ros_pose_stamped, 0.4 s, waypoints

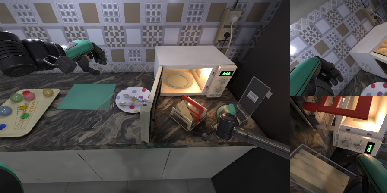R 495 -358 119, 20 -83 -52, 97 24 0, 69, tips 15 6 124, 24 90 125, 6 90 125, -10 42 56, -22 41 51. L 441 228 382, 48 -14 -87, -84 22 -50, 26, tips 15 -27 124, 21 -67 126, 4 -67 125, -12 -68 122, -28 -70 109. Base. Head 8 43. Camera 84 12 598, 72 11 -68, 15 -99 0
right_pose: {position: {x: 0.4951, y: -0.3575, z: 0.1186}, orientation: {x: 0.537, y: 0.686, z: -0.303, w: 0.386}}
right_gripper: {position: 0.0686}
right_thumb: {thumb_x: 0.0154, thumb_y: 0.0061, thumb_z: 0.1242}
right_index: {index_x: 0.0239, index_y: 0.0898, index_z: 0.1252}
right_middle: {middle_x: 0.0061, middle_y: 0.0897, middle_z: 0.1250}
right_ring: {ring_x: -0.0099, ring_y: 0.0421, ring_z: 0.0563}
right_little: {little_x: -0.0216, little_y: 0.0415, little_z: 0.0514}
left_pose: {position: {x: 0.4410, y: 0.2280, z: 0.3825}, orientation: {x: -0.588, y: 0.767, z: -0.207, w: 0.154}}
left_gripper: {position: 0.0255}
left_thumb: {thumb_x: 0.0153, thumb_y: -0.0268, thumb_z: 0.1238}
left_index: {index_x: 0.0213, index_y: -0.0673, index_z: 0.1256}
left_middle: {middle_x: 0.0041, middle_y: -0.0672, middle_z: 0.1252}
left_ring: {ring_x: -0.0122, ring_y: -0.0678, ring_z: 0.1217}
left_little: {little_x: -0.0278, little_y: -0.0695, little_z: 0.1094}
base: {forward: 0.0000, left: 0.0000, turn_left: 0.000}
head: {pan: 0.148, tilt: 0.747}

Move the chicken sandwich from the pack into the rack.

right_pose: {position: {x: 0.4917, y: -0.3479, z: 0.1246}, orientation: {x: 0.525, y: 0.669, z: -0.326, w: 0.413}}
right_gripper: {position: 0.0545}
right_thumb: {thumb_x: 0.0161, thumb_y: 0.0285, thumb_z: 0.1222}
right_index: {index_x: 0.0229, index_y: 0.0779, index_z: 0.1252}
right_middle: {middle_x: 0.0060, middle_y: 0.0785, middle_z: 0.1239}
right_ring: {ring_x: -0.0104, ring_y: 0.0416, ring_z: 0.0567}
right_little: {little_x: -0.0210, little_y: 0.0407, little_z: 0.0522}
left_pose: {position: {x: 0.4404, y: 0.2286, z: 0.3835}, orientation: {x: -0.588, y: 0.767, z: -0.207, w: 0.154}}
left_gripper: {position: 0.0257}
left_thumb: {thumb_x: 0.0154, thumb_y: -0.0274, thumb_z: 0.1239}
left_index: {index_x: 0.0213, index_y: -0.0689, index_z: 0.1251}
left_middle: {middle_x: 0.0041, middle_y: -0.0678, middle_z: 0.1251}
left_ring: {ring_x: -0.0122, ring_y: -0.0679, ring_z: 0.1218}
left_little: {little_x: -0.0278, little_y: -0.0689, little_z: 0.1094}
base: {forward: -0.0001, left: -0.0001, turn_left: 0.000}
head: {pan: 0.158, tilt: 0.739}
